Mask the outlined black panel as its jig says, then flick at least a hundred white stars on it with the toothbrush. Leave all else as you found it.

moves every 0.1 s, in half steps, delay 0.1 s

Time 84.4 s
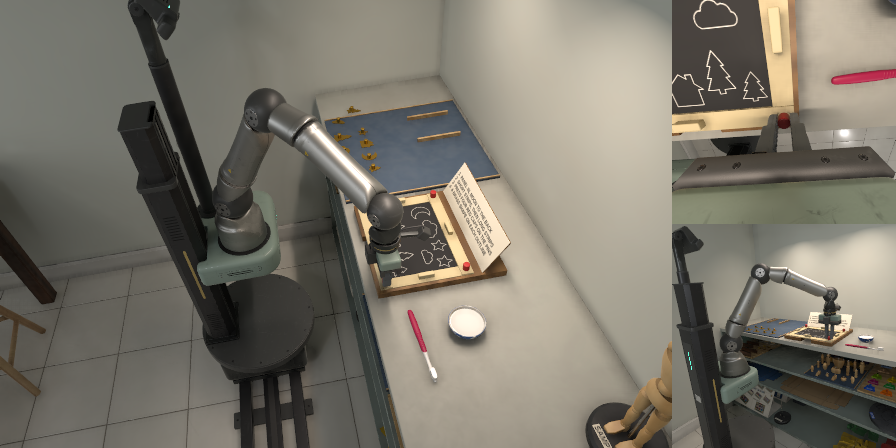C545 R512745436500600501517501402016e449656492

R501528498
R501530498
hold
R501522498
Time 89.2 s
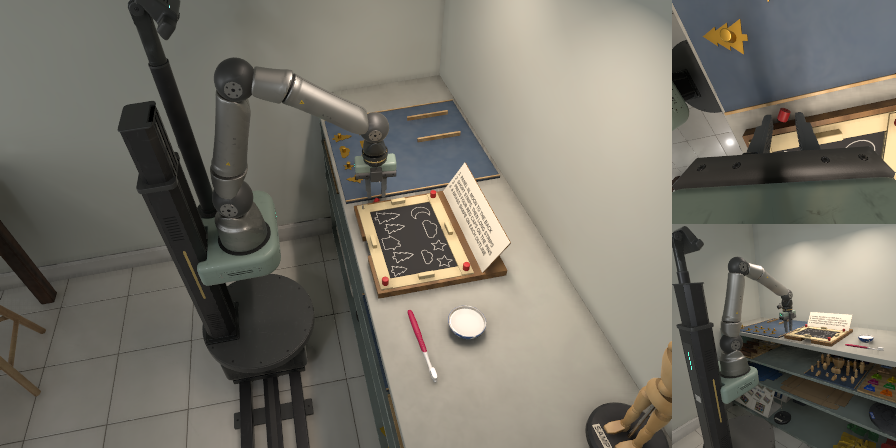C545 R510747516500600500600500503030e430647513

R500532500
R497526501
hold
R500504500
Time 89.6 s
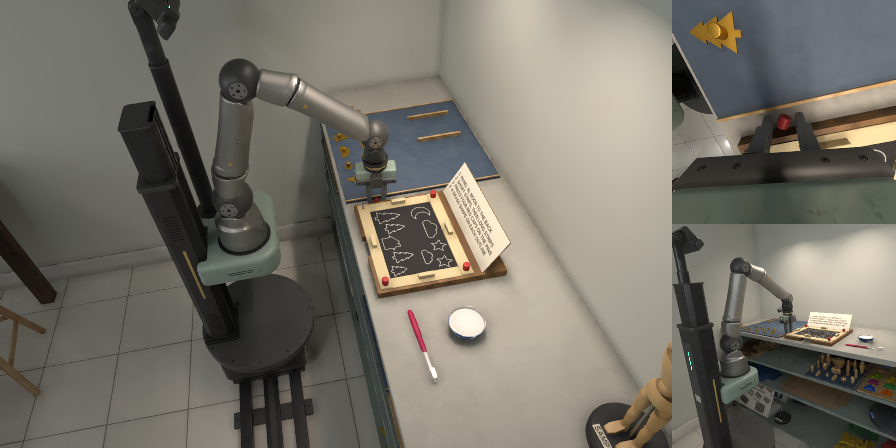C545 R510753515500600500600500503030e433647513

hold
hold
R500500500500498500470
hold
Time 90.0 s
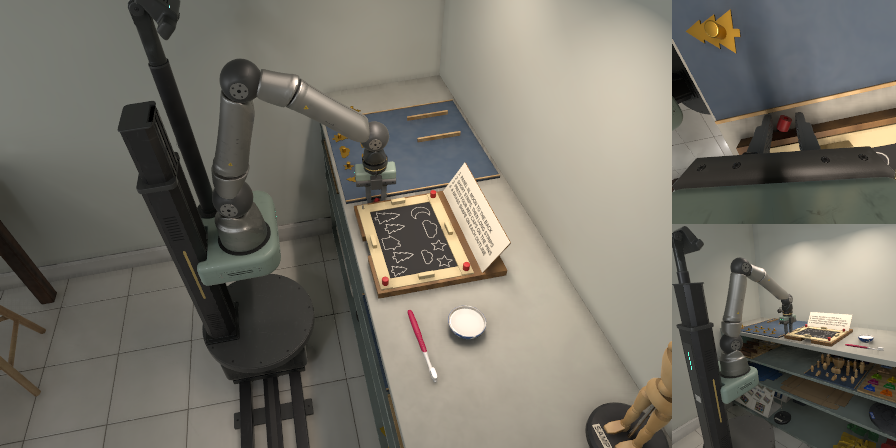C545 R510753515500600500600500503025e433647513

hold
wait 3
R500490504
R501470515
R503466537
